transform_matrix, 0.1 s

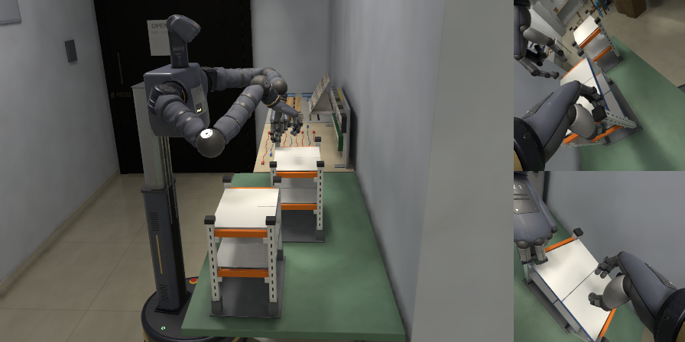R 510 -103 395, -1 1 -100, 87 50 0, 40, tips 15 19 124, 23 74 125, 6 75 125, -10 40 66, -21 39 60. L 432 50 323, 0 -1 -100, -17 99 -1, 31, tips 9 -22 123, 26 -64 124, 6 -73 126, -10 -42 57, -22 -41 51. Base. Camera 843 -1792 903, -24 90 -36, 97 25 -4
right matrix: -0.501 0.866 -0.007 0.510 0.866 0.501 0.010 -0.103 0.012 -0.001 -1.000 0.395; gripper: 0.040; thumb: 0.015 0.019 0.124; index: 0.023 0.074 0.125; middle: 0.006 0.075 0.125; ring: -0.010 0.040 0.066; little: -0.021 0.039 0.060
left matrix: -0.986 -0.169 -0.001 0.432 -0.169 0.986 -0.006 0.050 0.001 -0.005 -1.000 0.323; gripper: 0.031; thumb: 0.009 -0.022 0.123; index: 0.026 -0.064 0.124; middle: 0.006 -0.073 0.126; ring: -0.010 -0.042 0.057; little: -0.022 -0.041 0.051
base: 0.000 0.000 0.000

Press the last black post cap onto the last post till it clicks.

right matrix: -0.501 0.866 -0.008 0.512 0.866 0.501 0.010 -0.104 0.013 -0.002 -1.000 0.394; middle: 0.007 0.074 0.125
left matrix: -0.985 -0.173 0.002 0.435 -0.173 0.985 -0.006 0.049 -0.001 -0.006 -1.000 0.323; gripper: 0.043; thumb: 0.014 -0.019 0.124; index: 0.024 -0.080 0.125; middle: 0.006 -0.075 0.125; ring: -0.010 -0.041 0.062; little: -0.021 -0.040 0.056
base: 0.000 0.000 -0.001
